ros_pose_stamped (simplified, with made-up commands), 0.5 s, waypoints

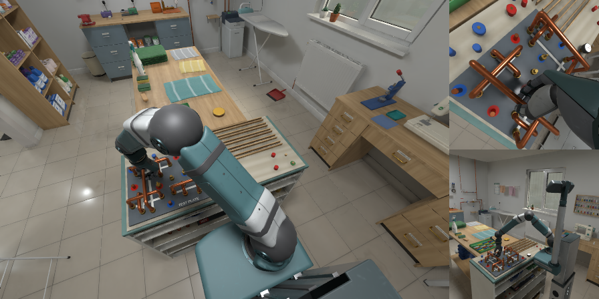R 498 355 117, -1 60 -80, -1 -80 -60, 9, tips 15 35 124, 23 59 125, 6 60 124. Base. Head -21 51. Camera 11 146 792, 58 -22 -78, -35 -94 0
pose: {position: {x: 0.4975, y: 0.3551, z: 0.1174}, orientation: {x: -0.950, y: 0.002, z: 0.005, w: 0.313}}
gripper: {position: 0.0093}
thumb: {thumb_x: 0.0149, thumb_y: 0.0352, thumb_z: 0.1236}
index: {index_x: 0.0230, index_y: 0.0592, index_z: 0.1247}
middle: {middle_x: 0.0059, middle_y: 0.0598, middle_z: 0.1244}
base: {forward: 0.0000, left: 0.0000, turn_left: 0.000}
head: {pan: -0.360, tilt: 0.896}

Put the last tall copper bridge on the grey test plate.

pose: {position: {x: 0.4970, y: 0.3553, z: 0.1154}, orientation: {x: -0.950, y: 0.002, z: 0.005, w: 0.313}}
gripper: {position: 0.0000}
thumb: {thumb_x: 0.0158, thumb_y: 0.0431, thumb_z: 0.1212}
index: {index_x: 0.0227, index_y: 0.0541, index_z: 0.1237}
middle: {middle_x: 0.0061, middle_y: 0.0566, middle_z: 0.1236}
